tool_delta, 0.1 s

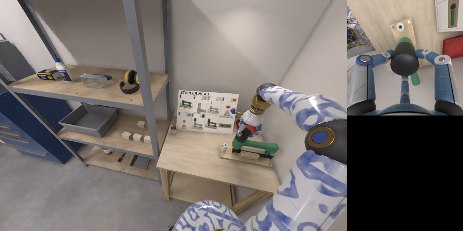R 379 518 438, 0 100 0, 86 0 51, 51, tips 0 -33 145, 28 16 145, -30 17 146. Head 18 42. Camera 732, 0 67 74, 100 0 0

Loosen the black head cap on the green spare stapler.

R500501499500500444485t500526489i468482482m534481481
